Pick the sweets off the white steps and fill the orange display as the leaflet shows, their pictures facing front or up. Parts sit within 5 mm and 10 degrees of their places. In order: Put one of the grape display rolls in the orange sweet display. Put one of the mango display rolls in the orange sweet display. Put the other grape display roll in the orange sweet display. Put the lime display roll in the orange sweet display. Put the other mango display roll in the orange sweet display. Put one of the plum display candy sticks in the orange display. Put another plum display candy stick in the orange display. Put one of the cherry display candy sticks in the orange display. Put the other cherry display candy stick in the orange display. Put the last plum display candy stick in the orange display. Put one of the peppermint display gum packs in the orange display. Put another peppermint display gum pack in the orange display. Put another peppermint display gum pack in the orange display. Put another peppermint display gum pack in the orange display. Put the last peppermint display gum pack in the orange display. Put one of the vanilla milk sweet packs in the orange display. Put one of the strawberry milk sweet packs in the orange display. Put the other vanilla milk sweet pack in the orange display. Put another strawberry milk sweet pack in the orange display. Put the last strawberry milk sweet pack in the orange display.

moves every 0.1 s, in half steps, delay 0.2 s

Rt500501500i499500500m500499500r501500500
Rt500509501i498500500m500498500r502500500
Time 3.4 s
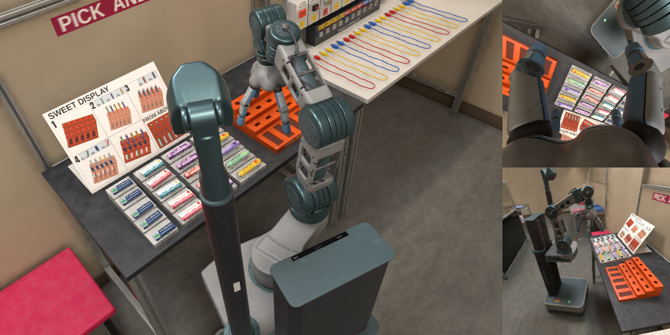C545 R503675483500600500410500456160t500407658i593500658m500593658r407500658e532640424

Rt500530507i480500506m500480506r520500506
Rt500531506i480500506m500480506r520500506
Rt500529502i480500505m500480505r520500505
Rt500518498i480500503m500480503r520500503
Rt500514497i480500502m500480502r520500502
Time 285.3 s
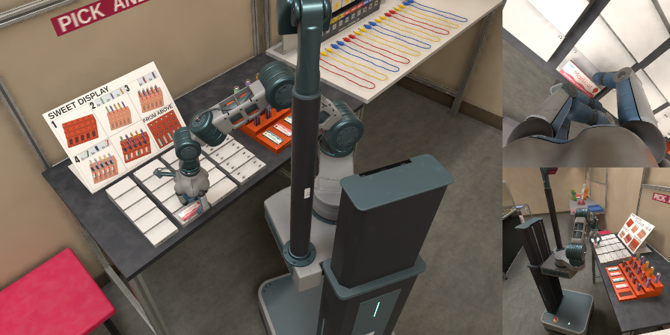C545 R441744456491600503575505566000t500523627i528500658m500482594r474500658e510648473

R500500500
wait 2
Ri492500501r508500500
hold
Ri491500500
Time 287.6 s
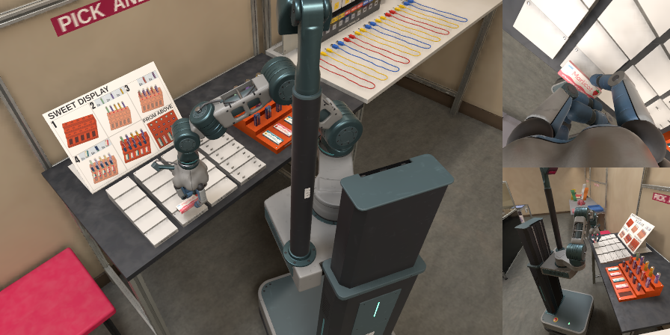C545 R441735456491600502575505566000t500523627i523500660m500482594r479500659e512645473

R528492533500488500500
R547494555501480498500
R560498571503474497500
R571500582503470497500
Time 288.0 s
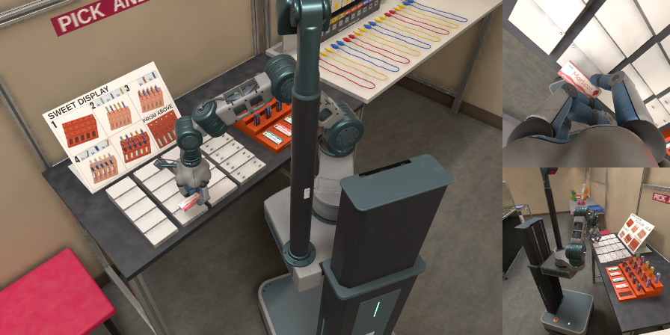C545 R444735459491600502572505569000t500523627i523500660m500482594r479500660e515643475

R575498588503468497500
R578498591503466497500
R576500591503466497500
R577500589502466494500
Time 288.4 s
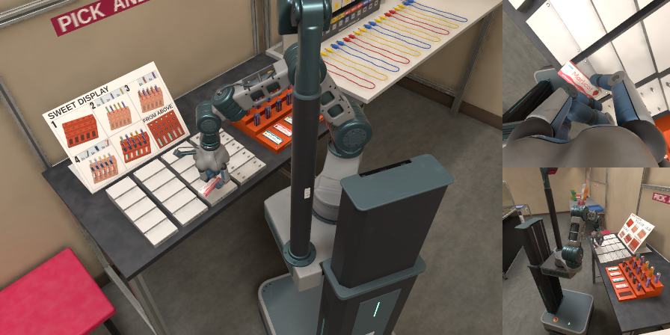C545 R457735475492600503556502583000t500523627i522500660m500482594r479500659e527638481

R577500589502466494500
R577500589503466497500
R577500589503468497500
R577498589503468497500
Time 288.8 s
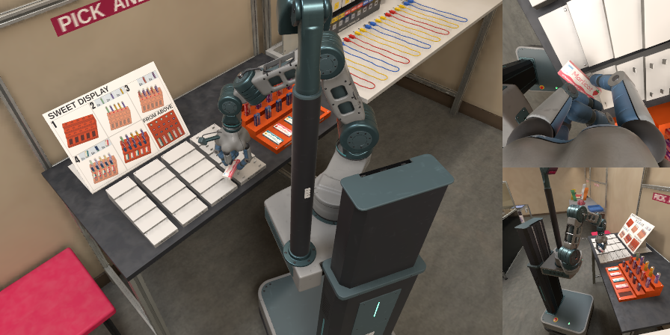C545 R473735494493600502534500594000t500523627i522500660m500482594r479500660e540634485

R576500591504466495500
R577500589504466495500
R577500589503466497500e535504510
R577500589503466497500e532506511
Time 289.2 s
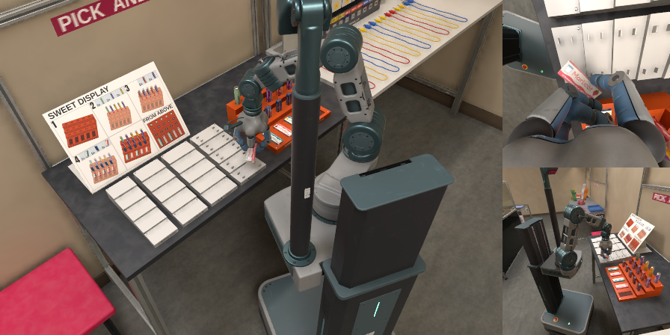C545 R489734513494600503511497599000t500523627i522500660m500482594r479500660e551632488

R578500589505466498500e529504514
R576500591505466498500e526504517
R576500591504468495500
R577500589504468495500
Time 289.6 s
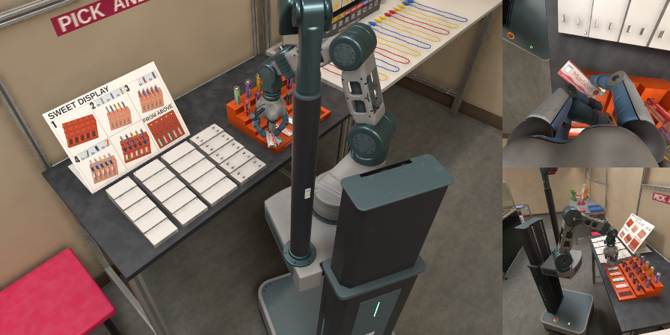C545 R505735531495600504486495599000t500523627i522500660m500482594r479500660e558633490

R574500590503466497500
R577500589503466497500
R577500589505466498500
R575498588505466498500
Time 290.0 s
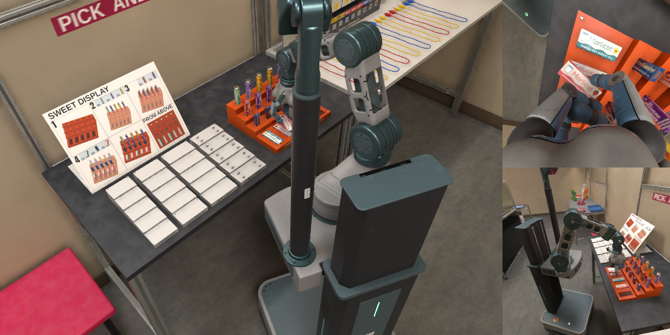C545 R521735550496600505463494593000t500523627i522500660m500482594r479500660e562635496

R575500588506468496500
R571504582504470495500
R561508569503474497500
R536518545503482499500
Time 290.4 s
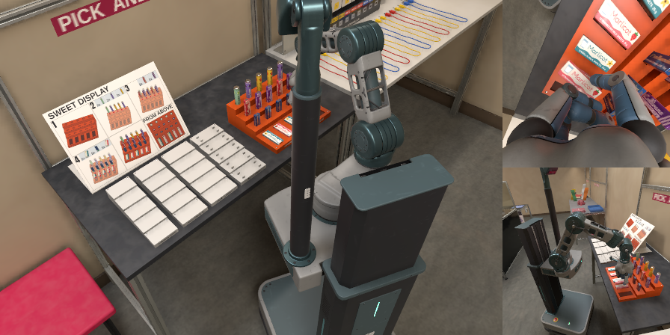C545 R537734568496600507442492581000t500523627i522500660m500482594r479500660e565638505

R514526519e505516515
R501522503e502514505
R500510500
R500504500
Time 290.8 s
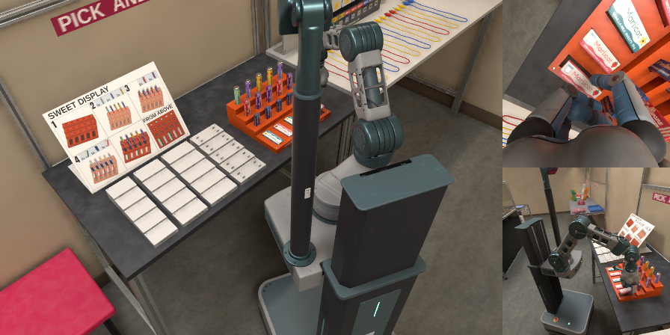C545 R545738578496600507432492573000t500523627i522500660m500482594r479500660e567642512

hold
R500500500
hold
hold
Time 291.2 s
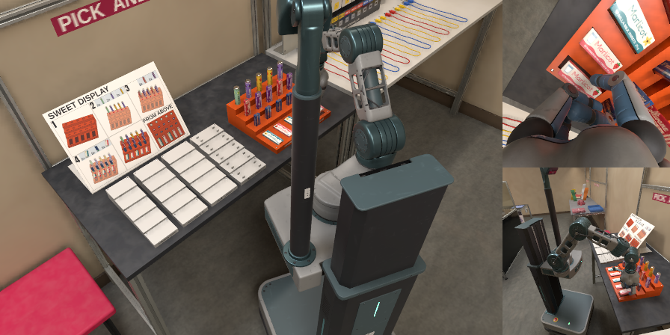C545 R545740579496600508432492573000t500523627i522500660m500482594r479500660e567643512

hold
R501502498504498501500
R503504497506498502500
R506504496506500502500
R503504497505500504500
R503506497
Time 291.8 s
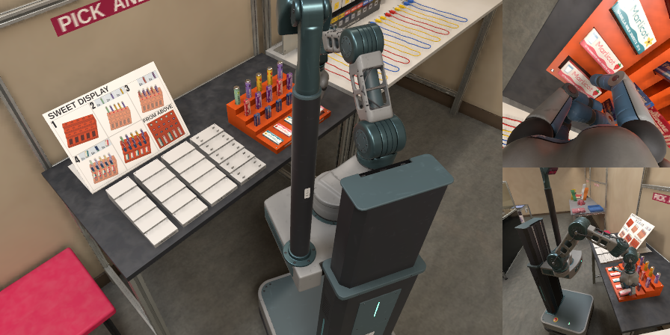C545 R546740578496599510431490572000t500523627i522500660m500482594r479500660e568643511

R503506499
R499504497
R498502495
R501502496493498506500
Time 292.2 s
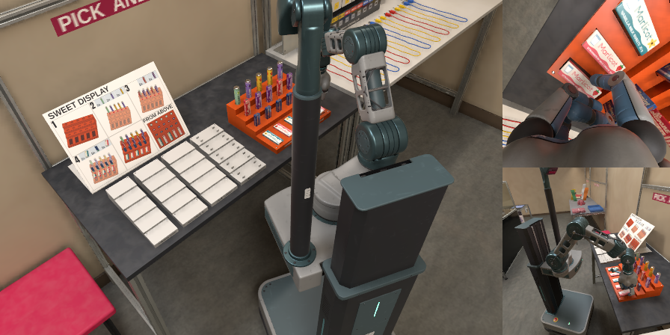C545 R546741578494599512432487572000t500523627i522500660m500482594r479500660e569643510

R506504500489496513500
R505508504486498507500
R500506504489500500500
R497504501
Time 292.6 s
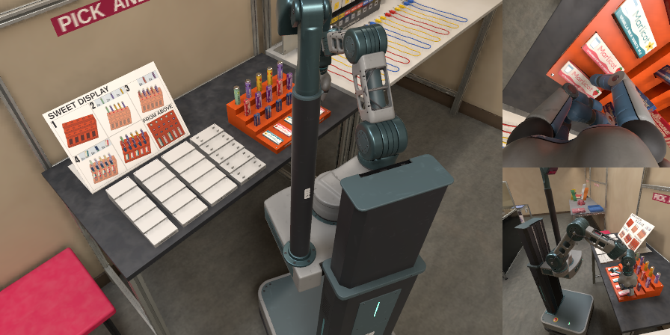C545 R546742577490599508431487571000t500523627i522500660m500482594r479500660e571643511

hold
hold
R500500500
hold
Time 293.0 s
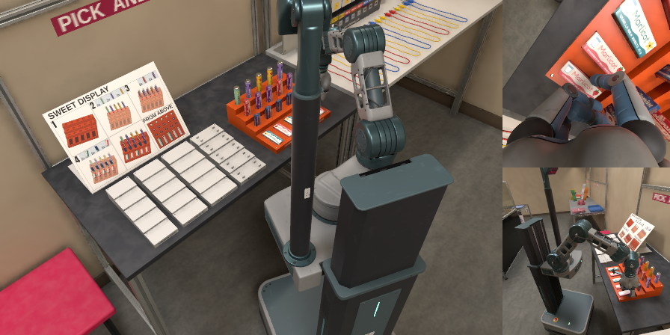C545 R546743578490599503431491572000t500523627i523500660m500482594r479500660e570645514

Ri508500500r492500500
Ri509500500r491500500
Ri508500499r492500499
Rr494500500
Ri500500499r499500499
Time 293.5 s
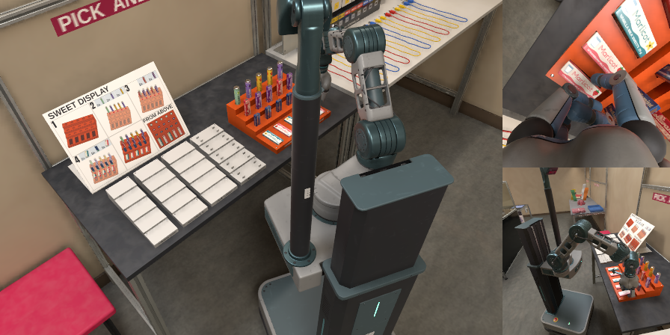C545 R546743578490599503431491572000t500523627i526500659m500482594r475500659e570645514

Ri498500499r501500499
hold
Rr501500499
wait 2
R500482500
R503460499
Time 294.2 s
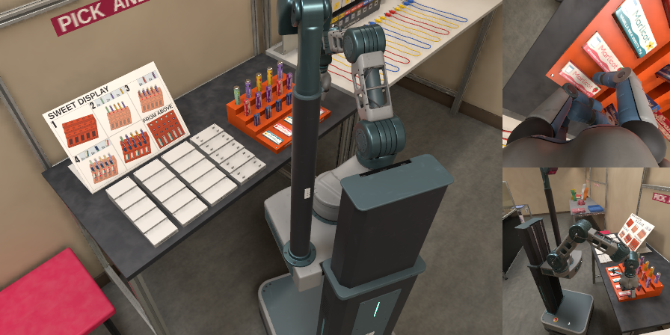C545 R546743578490599503431491572000t500523627i529500658m500482594r472500658e570645514

R511440489
R523432475
R542440454
R557454437
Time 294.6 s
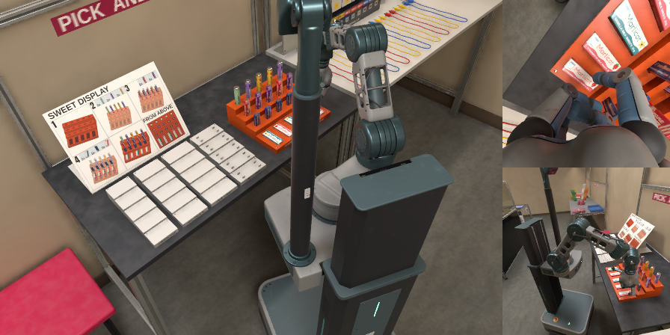C545 R547736577490599503431491572000t500523627i529500658m500482594r472500658e571642511

R567462430
R567466428
R561470434
R551476443
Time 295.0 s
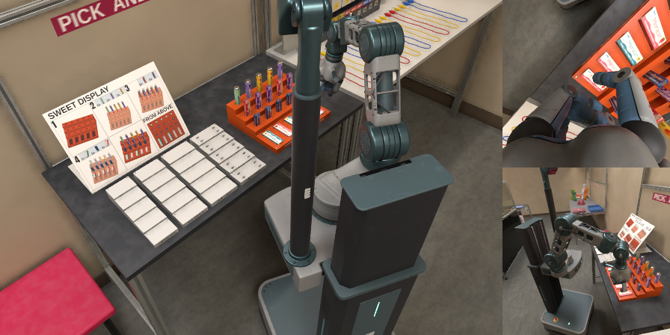C545 R558725566490599504431490572000t500523627i529500658m500482594r472500658e578636497

R539482457
R526488472
R514494486
R506498496
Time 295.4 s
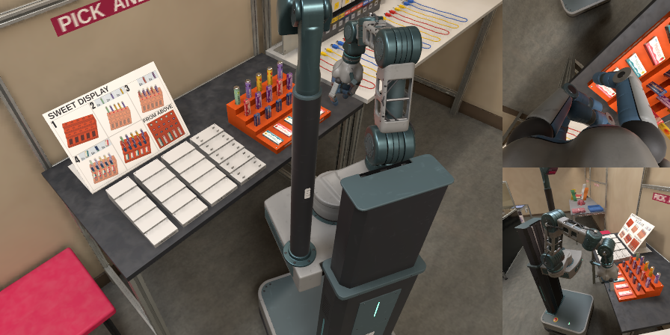C545 R569720554490599504431490572000t500523627i529500658m500482594r472500658e584632484

hold
hold
hold
hold
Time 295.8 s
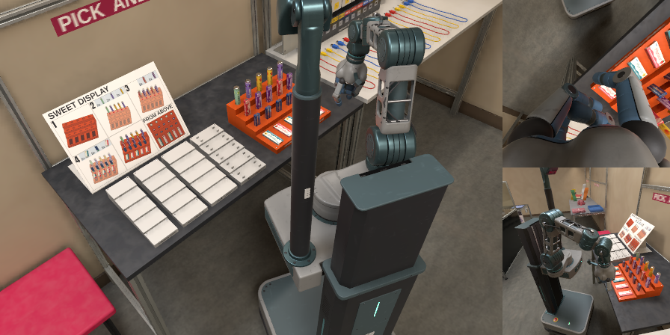C545 R571719552490599503431491572000t500523627i529500658m500482594r472500658e585631482

hold
hold
hold
hold
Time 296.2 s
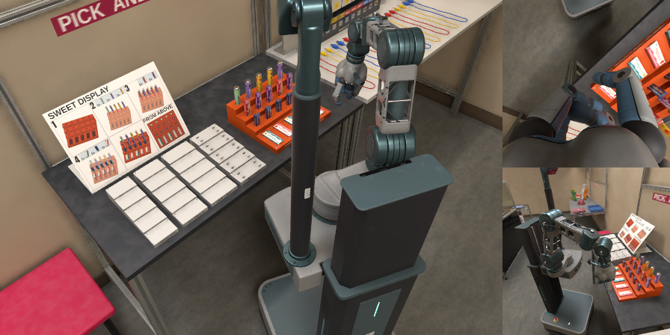C545 R571719552490599503431491572000t500523627i529500658m500482594r472500658e585631482

hold
hold
hold
hold
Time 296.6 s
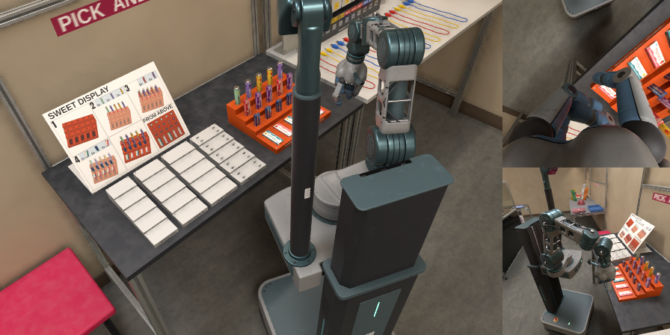C545 R571719552490599503431491572000t500523627i529500658m500482594r472500658e585631482

done
